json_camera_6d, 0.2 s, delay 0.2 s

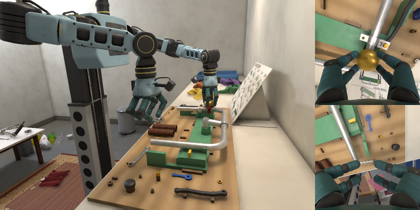R -24 49 589, 6 96 27, -55 25 -79, 25, tips 19 -21 109, 19 20 109, -19 20 109, -19 -21 109. L 259 -15 971, 6 96 27, 1 -27 96, 40, tips 18 28 131, 19 -28 131, -19 -27 131, -19 28 131. Base. Camera 364, -6 -96 -26
{"right": {"position": [-0.024, 0.049, 0.589], "rotation": [0.832, 0.099, -0.546, -0.552, 0.253, -0.794], "gripper": 0.025, "thumb": [0.019, -0.021, 0.109], "index": [0.019, 0.020, 0.109], "middle": [-0.019, 0.020, 0.109], "ring": [-0.019, -0.021, 0.109]}, "left": {"position": [0.259, -0.015, 0.971], "rotation": [-0.998, 0.055, 0.025, 0.009, -0.268, 0.963], "gripper": 0.040, "thumb": [0.018, 0.028, 0.131], "index": [0.019, -0.028, 0.131], "middle": [-0.019, -0.027, 0.131], "ring": [-0.019, 0.028, 0.131]}, "base": [0.000, 0.000, 0.000]}

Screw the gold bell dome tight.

{"right": {"position": [-0.024, 0.049, 0.589], "rotation": [0.832, 0.099, -0.546, -0.552, 0.253, -0.795], "gripper": 0.025, "thumb": [0.019, -0.021, 0.109], "index": [0.019, 0.020, 0.108], "middle": [-0.019, 0.021, 0.109], "ring": [-0.019, -0.021, 0.109]}, "left": {"position": [0.259, -0.014, 0.971], "rotation": [-0.996, 0.038, 0.084, 0.070, -0.272, 0.960], "gripper": 0.021, "thumb": [0.018, 0.018, 0.128], "index": [0.019, -0.010, 0.126], "middle": [-0.019, -0.010, 0.126], "ring": [-0.019, 0.010, 0.126]}, "base": [0.000, 0.000, 0.000]}
